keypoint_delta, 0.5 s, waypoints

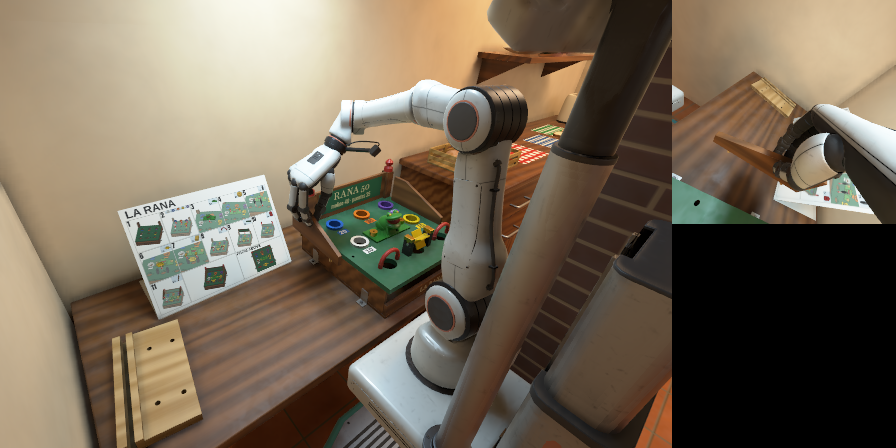R -42 472 803, -3 100 -1, -79 -3 -61, 7, tips 21 54 176, 33 82 178, 9 82 177, -14 60 80, -31 60 72. Base. Camera 705, 3 52 85, 100 -5 0

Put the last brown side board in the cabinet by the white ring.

R561510563498499498509500505t501517494i498491497m500491496r500500500l501500500 B500500500
